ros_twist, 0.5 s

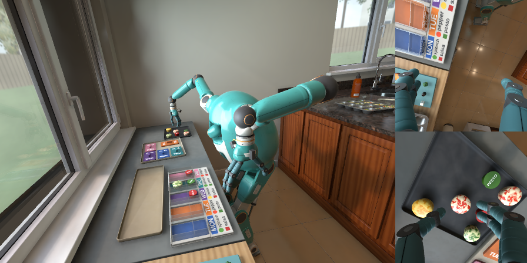R 238 -677 81, 0 3 -100, -44 90 3, 57, tips 0 -38 146, 12 36 146, -12 37 146. L 252 483 192, -1 2 -100, -100 -5 1, 126, tips 0 83 141, 12 -82 142, -12 -82 142. Base. Camera 582 982 604, -29 -89 -34, -93 34 -9

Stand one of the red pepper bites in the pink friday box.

right_twist: {linear: {x: 0.001, y: -0.002, z: -0.035}, angular: {x: 0.00, y: 0.00, z: 0.02}}
right_gripper: {position: 0.058}
right_thumb: {thumb_x: 0.000, thumb_y: 0.000, thumb_z: 0.000}
right_index: {index_x: 0.000, index_y: 0.000, index_z: 0.000}
right_middle: {middle_x: 0.000, middle_y: 0.000, middle_z: 0.000}
left_twist: {linear: {x: 0.000, y: 0.000, z: 0.000}, angular: {x: 0.00, y: 0.00, z: 0.00}}
left_gripper: {position: 0.126}
left_thumb: {thumb_x: 0.000, thumb_y: 0.000, thumb_z: 0.000}
left_index: {index_x: 0.000, index_y: 0.000, index_z: 0.000}
left_middle: {middle_x: 0.000, middle_y: 0.000, middle_z: 0.000}
cmd_vel: {linear: {x: 0.000, y: 0.000}, angular: {z: 0.000}}
